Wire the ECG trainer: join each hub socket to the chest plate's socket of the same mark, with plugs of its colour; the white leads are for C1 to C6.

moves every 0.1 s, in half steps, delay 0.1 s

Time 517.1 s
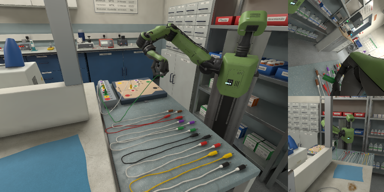C526 R522565434497593464580481443000t518537606i519553608m507545563r490544556e544516519

B500500467
B500500450
B500500439
R499498503 B500500434
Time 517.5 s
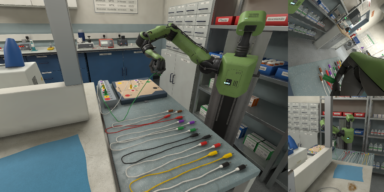C526 R517565445494593464575481437000t518537606i519553608m507545563r490544556e547516528

B500500436
R500500500 B500500445
B500500459
B500500478
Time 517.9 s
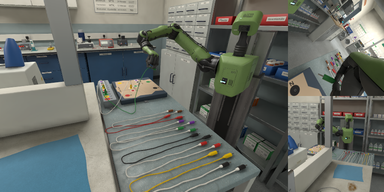C526 R512565472487593466562481424000t518537606i519553608m507545563r490544556e556516547

R501500497
R503500495
hold
hold
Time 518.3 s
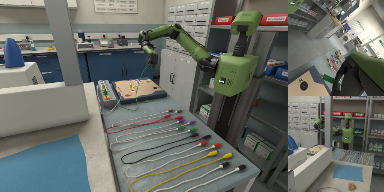C526 R511565477486593467559481422000t518537606i519553608m507545563r490544556e559516551

hold
R498500513494488506500
R495500525489476510500
R494500533483472514500
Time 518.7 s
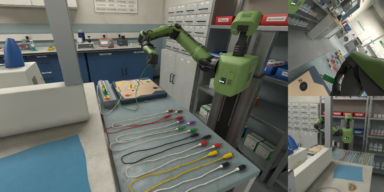C526 R511565477486593465562481424000t518537606i519553608m507545563r490544556e558516551

R492502534483472514500
R493504532482472514500
R493506532482474514500
R493508532482474514500
